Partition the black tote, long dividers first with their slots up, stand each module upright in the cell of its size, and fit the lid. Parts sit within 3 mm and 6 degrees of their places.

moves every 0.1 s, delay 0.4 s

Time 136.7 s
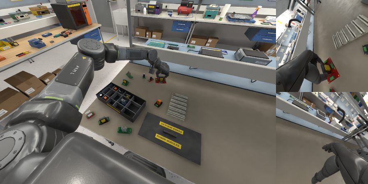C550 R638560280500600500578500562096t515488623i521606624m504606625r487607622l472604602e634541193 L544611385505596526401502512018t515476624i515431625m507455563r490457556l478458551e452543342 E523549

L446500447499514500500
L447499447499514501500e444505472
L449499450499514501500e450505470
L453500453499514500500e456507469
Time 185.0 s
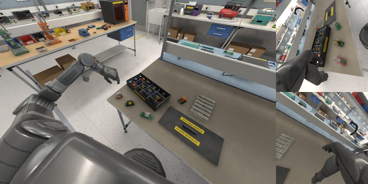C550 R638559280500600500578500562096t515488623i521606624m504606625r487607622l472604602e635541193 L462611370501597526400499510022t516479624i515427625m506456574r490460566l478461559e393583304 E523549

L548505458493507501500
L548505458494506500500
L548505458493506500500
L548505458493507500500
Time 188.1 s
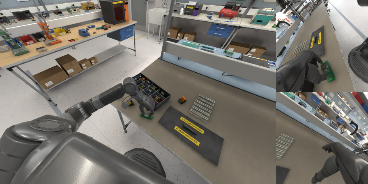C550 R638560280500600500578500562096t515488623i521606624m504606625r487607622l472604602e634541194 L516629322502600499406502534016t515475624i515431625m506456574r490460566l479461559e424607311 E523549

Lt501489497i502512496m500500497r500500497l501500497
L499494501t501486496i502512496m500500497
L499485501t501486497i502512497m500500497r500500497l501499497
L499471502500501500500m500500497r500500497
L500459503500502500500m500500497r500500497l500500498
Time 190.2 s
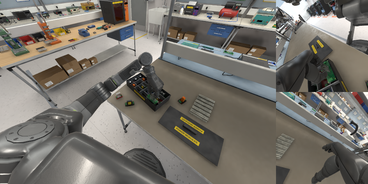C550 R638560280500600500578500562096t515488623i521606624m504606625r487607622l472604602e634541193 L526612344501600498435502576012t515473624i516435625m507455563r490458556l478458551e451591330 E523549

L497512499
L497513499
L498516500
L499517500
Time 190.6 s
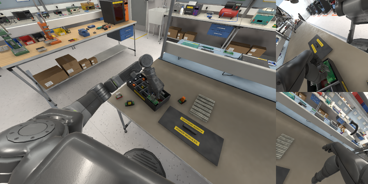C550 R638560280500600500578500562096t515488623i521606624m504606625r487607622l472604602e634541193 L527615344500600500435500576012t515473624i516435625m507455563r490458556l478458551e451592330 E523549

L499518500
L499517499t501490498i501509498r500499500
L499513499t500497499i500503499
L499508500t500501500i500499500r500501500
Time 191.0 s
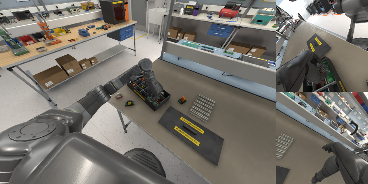C550 R638560280500600500578500562096t515488623i521606624m504606625r487607622l472604602e634541193 L526621344500600500435500576012t515473624i516435625m507455563r490458556l478458551e450594328 E523549

Lt500501500i500499500r500501500
Lt500502500i500499500
Lt500502500i500498500
Lt500504500i500496500
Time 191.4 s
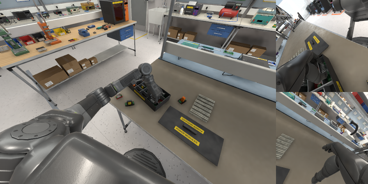C550 R638560280500600500578500562096t515488623i521606624m504606625r487607622l472604602e634541193 L526627344500600500435500576014t515473624i515434625m507455563r490457556l478458551e449597327 E523549

Lm500500501r500500501l500500501
Lm500501505r500500503
L499493500i500499500m500502507r500501503l501502505
L498485500t500502500i500498500m500501507r500501507l500501503
L495475501500497500500t500505500i500494500m500500506l501503504
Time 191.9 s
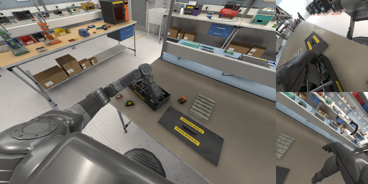C550 R638560280500600500578500562096t515488623i521606624m504606625r487607622l472604602e634541193 L526628344500600500435500576018t515476624i515431625m507455563r490458556l478458551e449597326 E523549

L488471501500492500500l501502503
L474478501500482500500r500500502
L460489501500471499500r500500502
L452497501499465499500l500499501
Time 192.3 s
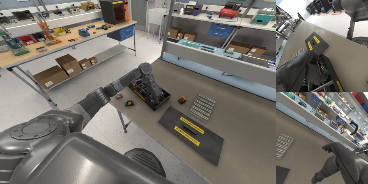C550 R638560280500600500578500562096t515488623i521606624m504606625r487607622l472604602e634541193 L526625344501600500435500576021t515479624i515428625m507457570r490460561l478460555e449596327 E523549

L450499502499463499500
L450499501499463500500l500499501
L451500501500463500500
L455503501500466500500e446492464
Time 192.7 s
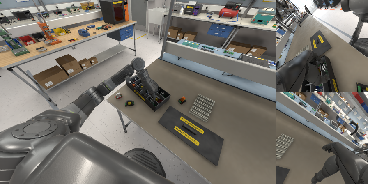C550 R638560280500600500578500562096t515488623i521606624m504606625r487607622l472604602e634541193 L517617344501600500419500559028t515483624i515423625m507457574r490460565l479462558e437596325 E523549

L459506502500469500500e453491464
L472511501499479500500
L485514501500489500500
L495511501
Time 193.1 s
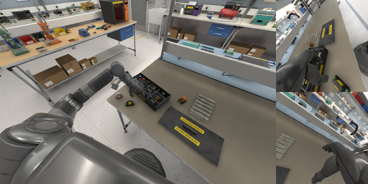C550 R638559280500600500578500562096t515488623i521606624m504606625r487607622l472604602e635541193 L499617345501600500401501512028t515483624i515423625m507457574r490460566l479461559e413596314 E523549

L499505501500499500500
hold
hold
hold
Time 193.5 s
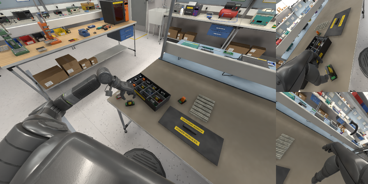C550 R638560280500600500578500562096t515488623i521606624m504606625r487607622l472604602e635541194 L487621345502600501402502481028t515483624i515423625m507457574r490460566l479461559e400593303 E523549

L500499501
L500500501
L500504501
L500510500
L500513500
L500513500t500498500i500502500
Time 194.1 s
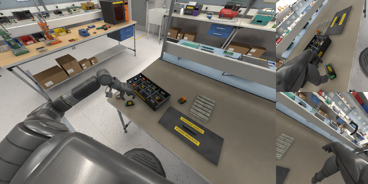C550 R638560280500600500578500562096t515488623i521606624m504606625r487607622l472604602e635541194 L487622345502600501402502480028t515483624i515423625m507457574r490460566l479461559e399594302 E523549

L499510500t500495500i500505500
L500507500
L500503501t500496500i500505500
Lt500496500i500499500
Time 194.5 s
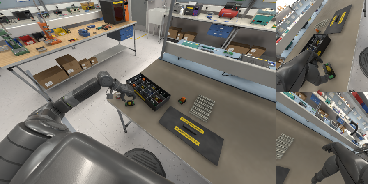C550 R638560280500600500578500562096t515488623i521606624m504606625r487607622l472604602e635541193 L487626345502600501402502480028t515483624i515423625m507457574r490460566l479461559e399595301 E523549

Lt500496500i500499500
Lt500499500
Lt500497499i500506499r500500499
Lt500491498i501512498m500500497r500500497l500500498
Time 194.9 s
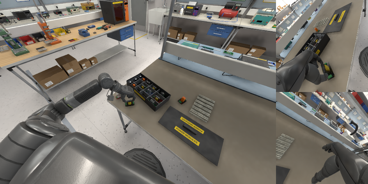C550 R638560280500600500578500562096t515488623i521606624m504606625r487607622l472604602e635541194 L487629345502600501402502480021t515478624i515428625m507457574r490460566l479461559e399596300 E523549

Lt501487497i502516497l501500497
L499495501t501487497i502513497m500500497r500500497
L499486501t501486497i501513497m500500497r500500497l501499498
L500473501500501500500m500500497r500500497l501500498
L502461501500502500500m500500497r500500497l500500498
L506458504500507500500m500500497r500500497l500500498
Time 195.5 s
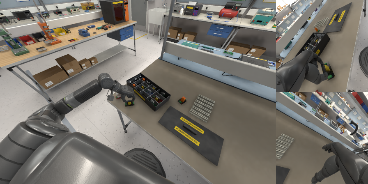C550 R638560280500600500578500562096t515488623i521606624m504606625r487607622l472604602e635541193 L487629345502600501402502480017t515476624i516430625m507457571r490460564l479461557e399596300 E523549

L514467509500517500500
L523480513500526500500m500500497r500499497l500499498
L529490516499533500500
L531496517499536500500
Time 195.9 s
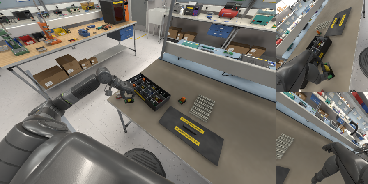C550 R638560280500600500578500562096t515488623i521606624m504606625r487607622l472604602e635541193 L487617346502600501402502482017t515476624i515430625m507456567r490460560l479460554e399593303 E523549

L532499517500537500500m500499499r499499499l500499499
L532499517501537500500
L532499517500537500500
L528500515500533499500m500499499r500498499e551480525
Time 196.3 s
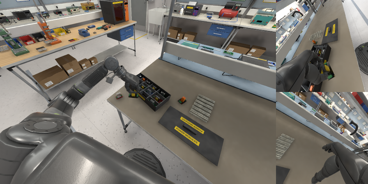C550 R638560280500600500578500562096t515488623i521606624m504606625r487607622l472604602e635541193 L496610351502600499402502519017t515476624i515430625m507456564r490459557l479459552e412592316 E523549

L519504510500523499500e533482516
L510505506501514500500e518489508
hold
hold
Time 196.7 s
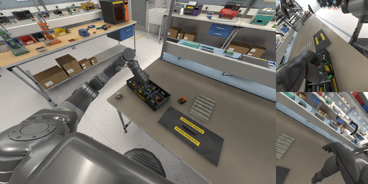C550 R638560280500600500578500562096t515488623i521606624m504606625r487607622l472604602e634541193 L509610357501600498424502564018t515476624i515430625m507455563r490458556l478459551e435589329 E523549

hold
L499499500
L499500500
L500506500500501500500
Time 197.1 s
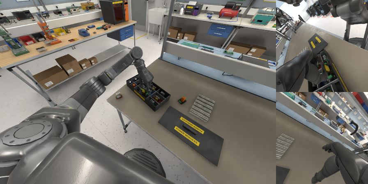C550 R638560280500600500578500562096t515488623i521606624m504606625r487607622l472604602e634541193 L513612360501600498436502577018t515476624i515430625m507455562r490457556l478458551e444584333 E523549

L500513501
L499517500
L498516499
L498516499
L498516500
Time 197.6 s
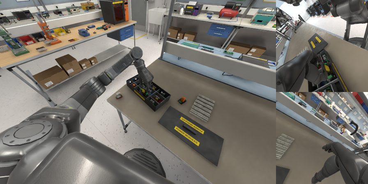C550 R638560280500600500578500562096t515488623i521606624m504606625r487607622l472604602e634541193 L513613360501600499436502577018t515476624i515430625m507455562r490457556l478458551e445585333 E523549

L499517499
L499517499t500489497i502510498
L499513499t500496499i501504499
L499508500t500501500i500499500
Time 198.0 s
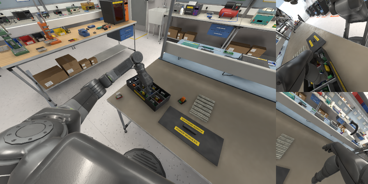C550 R638560280500600500578500562096t515488623i521606624m504606625r487607622l472604602e634541193 L513620360501600499437502577018t515476624i515430625m507455562r490457556l478458551e445587332 E523549

Lt500501500
Lt500502500i499499500
Lt500502500i499498500
Li500498500
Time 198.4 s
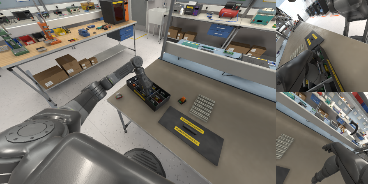C550 R638560280500600500578500562096t515488623i521606624m504606625r487607622l472604602e634541193 L513627360501600499437502577019t515476624i515430625m507455562r490457556l478458551e445590331 E523549

L499500500t500502500m500501502r500501501l500501501
Lm500501505r500501502l500501504
Lm500501506r500502506l500501503
L499500499m500500506r500501504l501501505
Lm499500506r500501506l501501504
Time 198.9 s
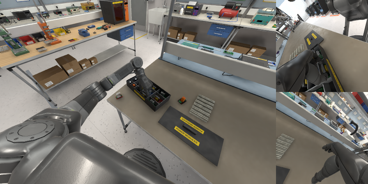C550 R638560280500600500578500562096t515488623i521606624m504606625r487607622l472604602e634541193 L513628360501600499437502577023t515479624i514426625m507455562r490457556l478459551e445590330 E523549

Lr500501505l501501504
Lr500501503l500500502
Lm500500502r500500502l500500501
hold
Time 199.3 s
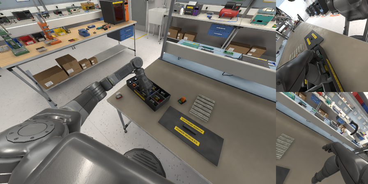C550 R638560280500600500578500562096t515488623i521606624m504606625r487607622l472604602e634541193 L513628360501600499437502577024t515480624i515426625m507456570r490459561l478460556e445590330 E523549

L499496499
L499490500
L501481500500499500500t500495500i500504500
L504473500500497500500
L516473498500491500500i500504500
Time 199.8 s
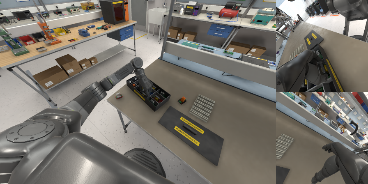C550 R638560280500600500578500562096t515488623i521606624m504606625r487607622l472604602e634541193 L513628360501600499437502577024t515480624i515426625m506456574r490460566l478461559e445590330 E523549

L535482495500479500500t500497500i500505500
L550493492500470500500t500499500i500502500
L557498492500465499500t501493499i501507499m500500498r500500498l501500499
L559499492501464499500t500501500i500501500m500500501r500501500l500500501
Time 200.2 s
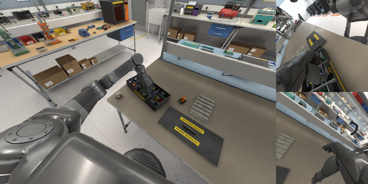C550 R638560280500600500578500562096t515488623i521606624m504606625r487607622l472604602e634541193 L515620360501600499434501575018t515476624i515429625m506456574r490460566l478461559e445588331 E523549

L560499492501464499500t500496499i500505499m500501500r500500499l501500500
L560499492501464499500t499502501i499499501m500500501r500500501l500500501
L560500492500463499500t500497500i500503500r500499500l500500499
L560499492501464499500t500502501i500498501r500500501l500500501
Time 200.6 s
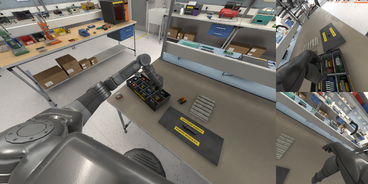C550 R638560280500600500578500562096t515488623i521606624m504606625r487607622l472604602e634541193 L534617357501600499410501543011t515472624i516434625m506456573r490460565l479461559e451590331 E523549

L560499492501464499500i500499500
L556500493501466499500
L550504493501469499500
L537509495501476500500e536494488
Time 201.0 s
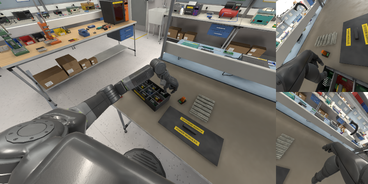C550 R638560280500600500578500562096t515488623i521606624m504606625r487607622l472604602e634541193 L558618354501600499400501496010t515472624i515435625m506457574r490460566l479461559e463593328 E523549

L521513497501486500500e519493496
L507512500501494500500e505494501
L500508500e500498501
hold
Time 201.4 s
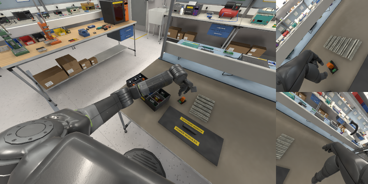C550 R638560280500600500578500562096t515488623i521606624m504606625r487607622l472604602e634541194 L579619352502600500411501454013t515473625i515434625m506456574r490460566l479461560e481592324 E523549

hold
hold
hold
hold
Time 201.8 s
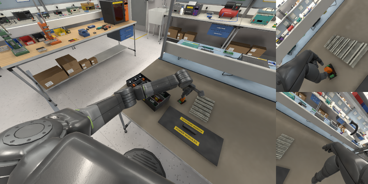C550 R638560281500600500578500562096t515488623i521606624m504606625r487607622l472604602e634540194 L583623352502600501416502447013t515473625i515434625m506456574r490460566l479461560e486590323 E523549

L498498500
hold
hold
L499498500
hold
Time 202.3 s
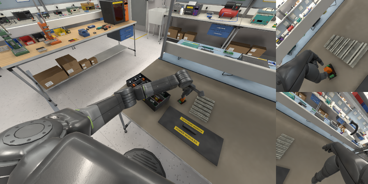C550 R638560280500600500578500562096t515488623i521606624m504606625r487607622l472604602e634541194 L583623351501600501415502447013t515473625i515434625m506456574r490460566l479461560e486590323 E523549

hold
L499504499
L499509500
L499513500
L499512500t500496500i500503500
L499510499t500494500i500505500
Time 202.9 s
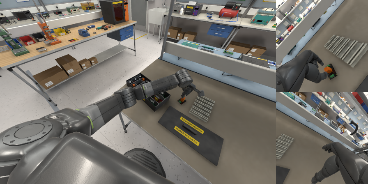C550 R638560280500600500578500562096t515488623i521606624m504606625r487607622l472604602e634540194 L583623352501600501415502447013t515473625i515434625m506456574r490460566l479461560e486590323 E523549

L499506499t500494500i500505500
Lt500494500i500506500
Lt500495500i501506500
Lt500497499i500503499l500500499
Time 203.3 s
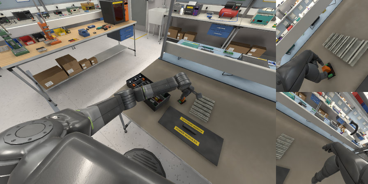C550 R638560280500600500578500562096t515488623i521606624m504606625r487607622l472604602e634540194 L583628352501600501415501447011t515472625i515435626m506457574r490460566l479461560e485592322 E523549

Lt501492497i501508497m500500498r500500498l500500498
Lt501487495i502513495m500500497r500500497l501500497
L499494500t501485495i502514495m500500497r500500497
L499485500t501485495i502514495m500500497r500500497l501499497
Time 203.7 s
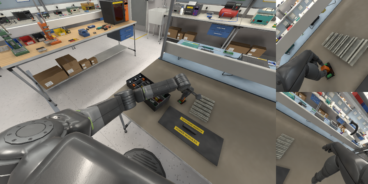C550 R638560280500600500578500562096t515488623i521606624m504606625r487607622l472604602e634540194 L583629352501600501415502447004t515467625i516439626m506456574r490460566l479461560e485593321 E523549

L499472500m500500497r500500497
L498461500m500500497r500500497l500500498
L488459505m500500497r500500497l500500498
L473465513500499500500
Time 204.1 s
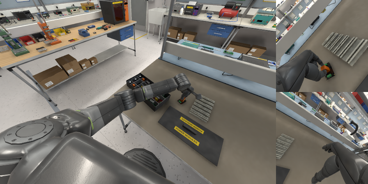C550 R638560280500600500578500562096t515488623i521606624m504606625r487607622l472604602e634540194 L583628352501600501415502447003t515466624i516440625m506456571r490460563l479461557e485593321 E523549

L456479521500498500500m500500497r500499497l500499498
L445489527500497500500e456502515
L440497529500497500500m500500497l500499498e451504513
L438499531500497500500r499499499e449503509
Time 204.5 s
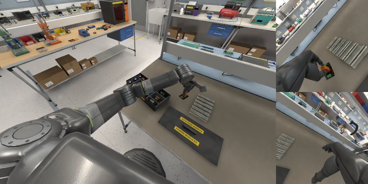C550 R638560280500600500578500562096t515488623i521606624m504606625r487607622l472604602e634541194 L580614353502600501416502447003t515466624i516440625m506456568r490460560l479460554e485588325 E523549

L439500530499497500500
L439499530499497500500t502486495m500499499r500499499l500499499
L438500530500497501500
L438499530500497501500
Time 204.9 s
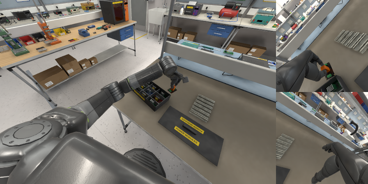C550 R638560280500600500578500562096t515488623i521606624m504606625r487607622l472604602e634540193 L560610363502600502418502443003t515466624i516440625m506456564r490459557l478459552e469588330 E523549

L438499531500497500500r499499499
L439498531500497500500
L443499528
L447499526500498500500
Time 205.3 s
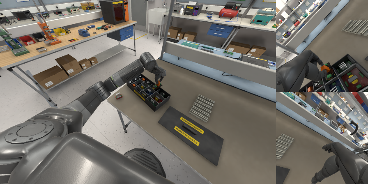C550 R638560280500600500578500562096t515488623i521606624m504606625r487607622l472604602e634541193 L536611375501600502420502440003t515466624i516440625m507455563r490458556l478458551e450590331 E523549

L459501520500498500500
L475505512
L488506505
hold
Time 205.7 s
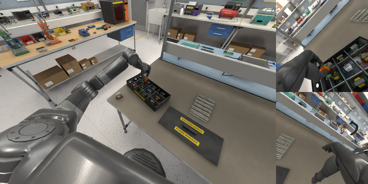C550 R638560280500600500578500562096t515488623i521606624m504606625r487607622l472604602e634541193 L513610387501600501422502437003t515466624i516440625m507455563r489457556l478458551e434588330 E523549

hold
L499499500
hold
L499501500
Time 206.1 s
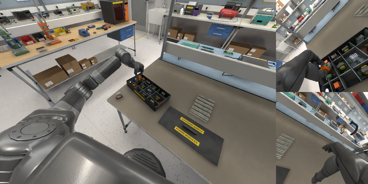C550 R638560280500600500578500562096t515488623i521606624m504606625r487607622l472604602e635541193 L504612392501600501423502436003t515466624i516440625m507455563r489457556l478458551e428587328 E523549

L500508499501499499500
L500515499501498498500
L499518499501498498500
L498516500
L499516500
L500517500
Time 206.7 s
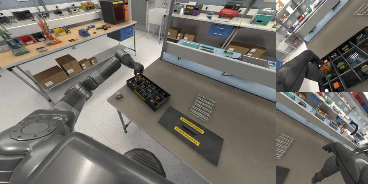C550 R638560280500600500578500562096t515488623i521606624m504606625r487607622l472604602e634541193 L504614391502600502424503435003t515466624i516440625m507455563r489457556l478458551e427587327 E523549

L500518500
L499517500t502489497i502511496
L499512500t501496499i501504499
L499508499t500501500i500499500
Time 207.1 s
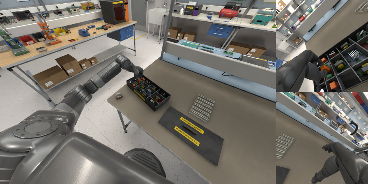C550 R638560280500600500578500562096t515488623i521606624m504606625r487607622l472604602e634541193 L504621392503600503425504434003t515466624i516440625m507455563r489457556l478458551e427591325 E523549

L499504499t500501500i500499500
Lt500502500i500498500
Lt500502500
Lt500504500i499496500m500500502r500501502l500501501
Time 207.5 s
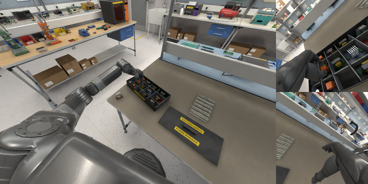C550 R638560280500600500578500562096t515488623i521606624m504606625r487607622l472604602e634541193 L504628392503600503425504434004t515467624i516440626m507455563r489457556l478458551e427593324 E523549

Lm500499504r501503503l501503503
Lt500503500m500500505r500501506l501502506
L499497500m500502507r500501504l501501503
L499491500l500500502
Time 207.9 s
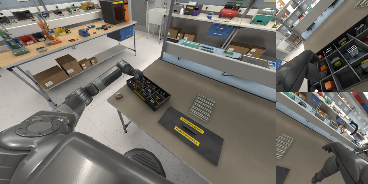C550 R638560280500600500578500562096t515488623i521606624m504606625r487607622l472604602e634541193 L504628392503600503425504434008t515469624i516437626m507455563r489458556l478458551e427594323 E523549

L499482499t500503500i500497500m500501504r500500502l500500502
L497474498t500507500i500493500r500500502
L490472492500501500500m500500502r500500502
L473480480500503500500r500500502l500500502e468489492
